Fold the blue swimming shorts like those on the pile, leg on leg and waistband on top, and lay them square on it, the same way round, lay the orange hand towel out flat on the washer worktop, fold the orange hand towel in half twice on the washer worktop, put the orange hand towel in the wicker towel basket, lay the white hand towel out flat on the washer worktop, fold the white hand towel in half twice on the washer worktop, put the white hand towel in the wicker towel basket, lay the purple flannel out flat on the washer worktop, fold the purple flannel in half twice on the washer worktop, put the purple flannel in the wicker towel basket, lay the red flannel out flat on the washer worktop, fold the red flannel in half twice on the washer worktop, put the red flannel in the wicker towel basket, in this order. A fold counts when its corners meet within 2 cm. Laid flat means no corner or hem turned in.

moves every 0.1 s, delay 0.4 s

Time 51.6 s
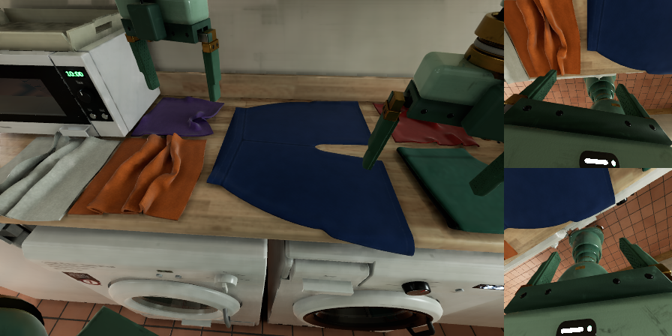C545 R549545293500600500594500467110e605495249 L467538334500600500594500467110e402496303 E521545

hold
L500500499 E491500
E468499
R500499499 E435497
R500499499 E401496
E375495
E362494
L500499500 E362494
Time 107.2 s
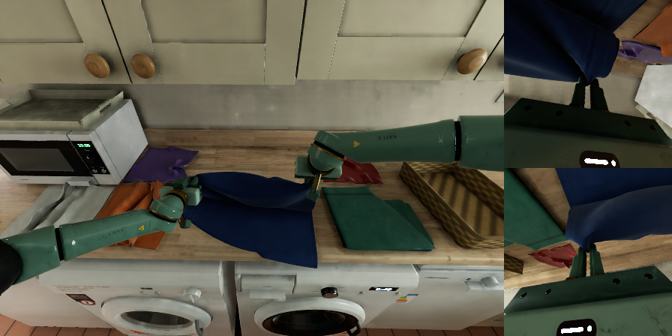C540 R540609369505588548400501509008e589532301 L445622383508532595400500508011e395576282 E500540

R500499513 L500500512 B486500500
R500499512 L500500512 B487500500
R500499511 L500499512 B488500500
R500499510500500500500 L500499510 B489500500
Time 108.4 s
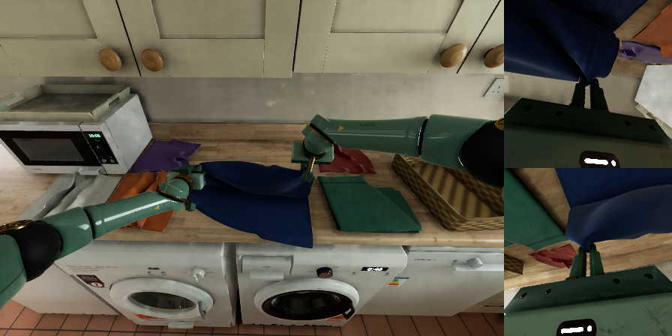C540 R540609384505588548400501509008e580537305 L444622398508532595400500508011e406575290 E500540

hold
hold
hold
hold
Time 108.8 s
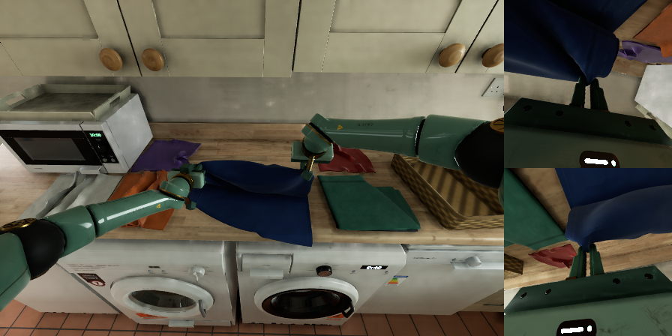C540 R540609385505588548400501509008e579537305 L444622399508532595400500508011e407575290 E500540

hold
hold
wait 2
R499503494 L500501497
R499507489 L499503495
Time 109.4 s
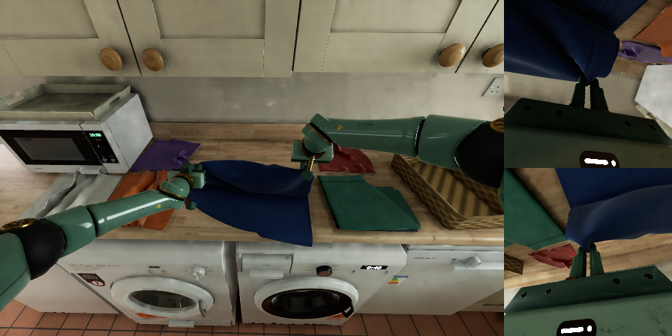C540 R540608385505588548400501509008e579537305 L444622399508532595400500508011e407575290 E500540

R498510484 L499505494
R498512481 L499506493
R498514480 L499507492
R498515481 L499508492
R498515481 L499507492
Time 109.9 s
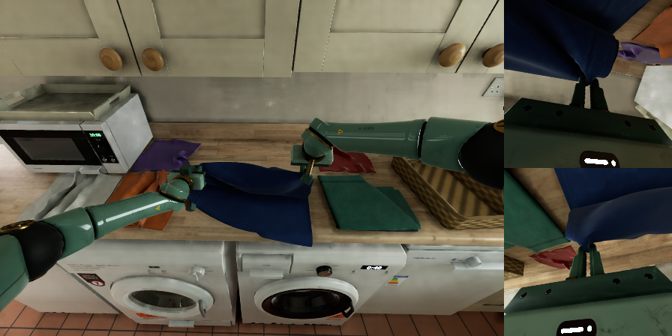C540 R539611381505587548400500509008e581537305 L444624397508532595400500508011e406576289 E500540

R497515481499500500500 L499507493
R497516481 L499508493
R498516482499500500500 L500508494
R498517482 L500508494
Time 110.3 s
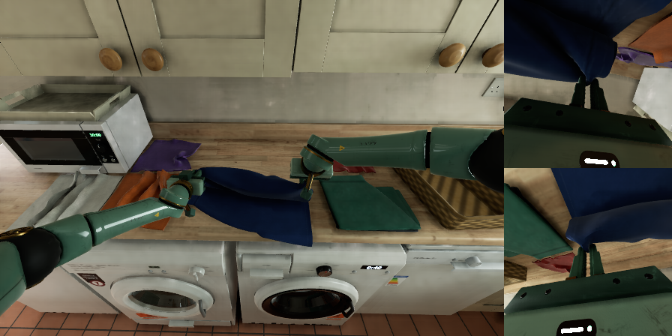C540 R538618373505588548400500509008e585539303 L444627394508532595400500508011e405578287 E500540

R497517482499500500500 L500508494
R497517483 L499508494
R497518484499500500500 L499509494
R498519484499500500500 L499509494499500500500
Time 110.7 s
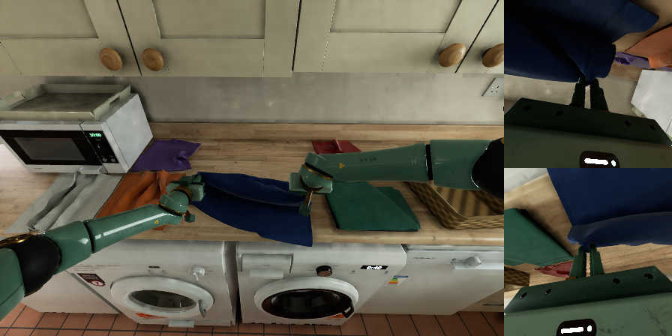C540 R538624366504588547400500509008e586541303 L444630392508532595400500508011e405580286 E500540

R498518485499500500500 L500509494
R498516486499500500500 L499509495499500500500
R498514488499500500500 L499508496499500500500
R499511492499500500500 L500505497499500500500
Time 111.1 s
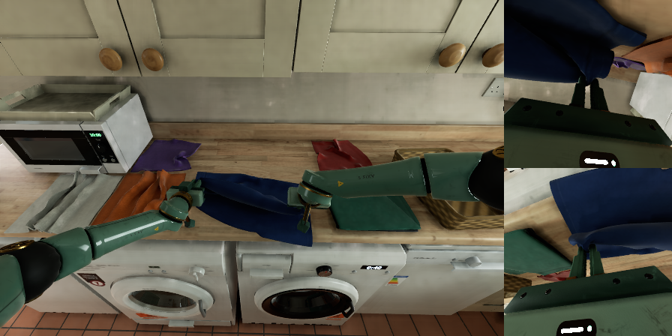C540 R536632359504589546400500509008e587545302 L444634390508532594400500508011e405582284 E500540

R500507494 L500503497
R500504496
hold
R500499500
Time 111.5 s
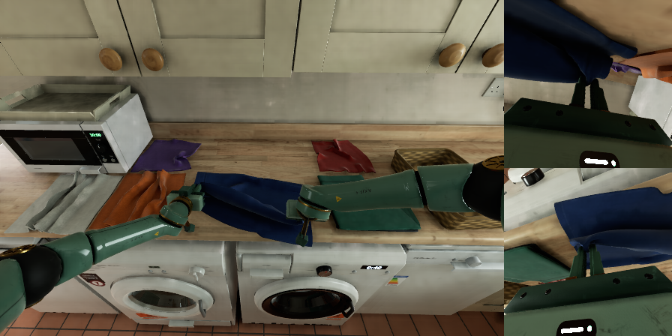C540 R536639354504589545400500509008e586551302 L443638388508534594400500509011e405584283 E500540

hold
hold
L500500500
R501501499 L500501500499500500500
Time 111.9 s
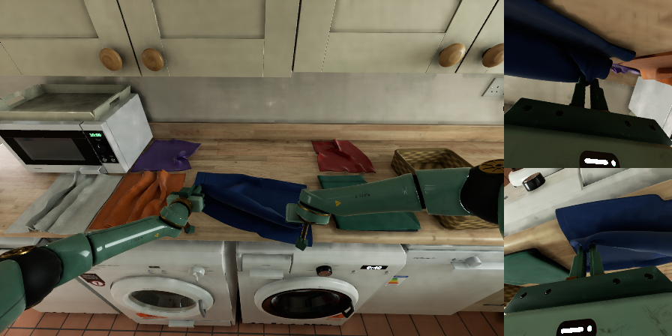C540 R536640353504590544400500509008e586551302 L443639387508534594400500509011e405584283 E500540

R502504498e498500501 L500502499
R503507498 L501503499499500501500
R504507498 L501505498499500501500
R503505498500500500522 L501503498499500500514
R502502499 L500501499
